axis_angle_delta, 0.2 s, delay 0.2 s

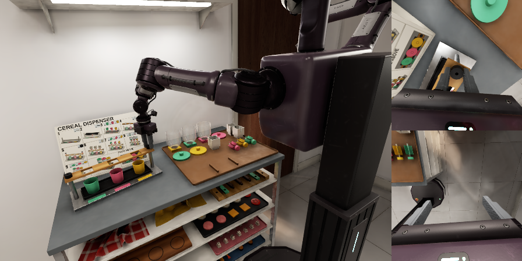R 361 -468 1210, 0 0 -100, 7 -100 0, 110. L 575 426 942, 0 0 -100, -84 -55 0, 27. Base. Camera -354 597 1355, 84 -40 -36, -46 -89 -8

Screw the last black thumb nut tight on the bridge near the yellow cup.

right position: 0.0 0.0 0.0
left position: 0.0 -0.1 -0.2; rotation: 0.00 0.00 -1.00 33.4; gripper: 4.2
base: 0.0 0.0 0.0
